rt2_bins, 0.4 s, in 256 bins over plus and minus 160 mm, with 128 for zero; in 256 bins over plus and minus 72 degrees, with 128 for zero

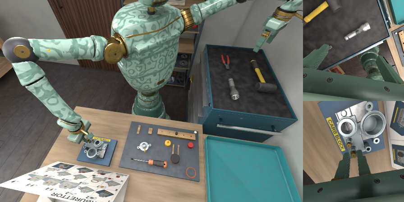R 178 -540 117, 0 0 -100, 60 -80 0, 18. L 458 361 476, 0 0 -100, 0 -100 0, 110. Base. Camera 637 -446 867, -48 36 -80, 60 80 0

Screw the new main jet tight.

0 128 128 127 128 128 198 213 128 128 128 128 128 128 0 128 128 128
